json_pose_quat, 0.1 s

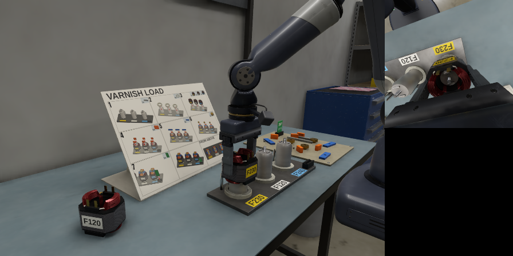R 359 272 79, 0 0 -100, 1 100 0, 82. Base. Camera 4 785 331, 69 -68 -25, -70 -72 0
{"arm": {"position": [0.359, 0.272, 0.079], "rotation": [0.002, -0.003, -1.000, -0.001], "gripper": 0.082}, "base": [0.000, 0.000, 0.000]}

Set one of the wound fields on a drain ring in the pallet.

{"arm": {"position": [0.359, 0.272, 0.064], "gripper": 0.070}, "base": [0.000, 0.000, -0.001]}
